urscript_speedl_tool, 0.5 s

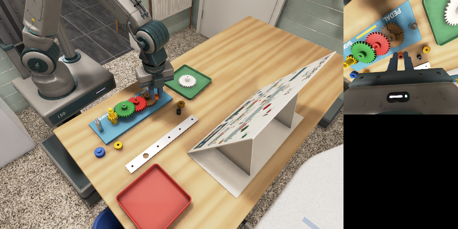R -46 540 518, 0 100 1, 93 -1 36, 16. Base. Camera 617, 1 78 63, 100 -1 0

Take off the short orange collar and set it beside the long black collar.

speedl(in_tool([-0.028, 0.072, 0.070, 0.00, 0.00, 0.00]), a=5)
rq_move(255)
set_base([0.000, 0.000, 0.000])
